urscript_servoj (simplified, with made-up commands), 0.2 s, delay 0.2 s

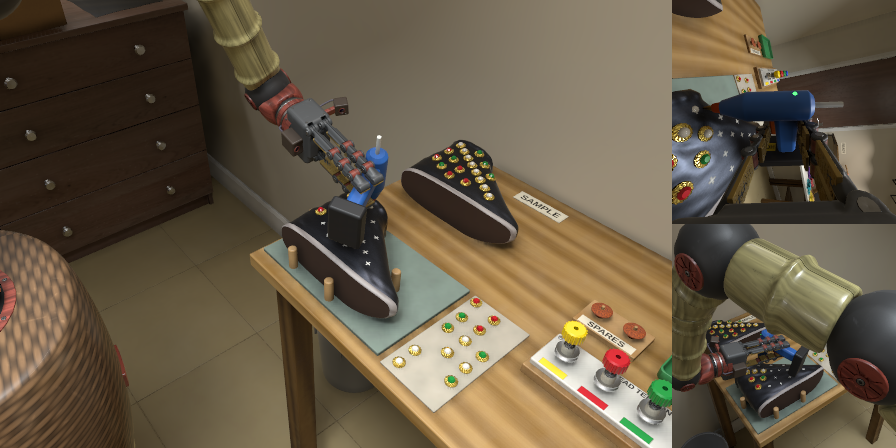R joints -29 52 16 86 -66 87 -106, 616 42 178, 15 -96 -23, -11 -25 96, 38. Torso joints 265. Camera 226 -577 694, 38 68 -63, 88 -48 0
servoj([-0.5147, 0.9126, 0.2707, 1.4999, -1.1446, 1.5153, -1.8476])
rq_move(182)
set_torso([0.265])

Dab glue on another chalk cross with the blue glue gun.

servoj([-0.5147, 0.9085, 0.2704, 1.5024, -1.1443, 1.5155, -1.8493])
rq_move(162)
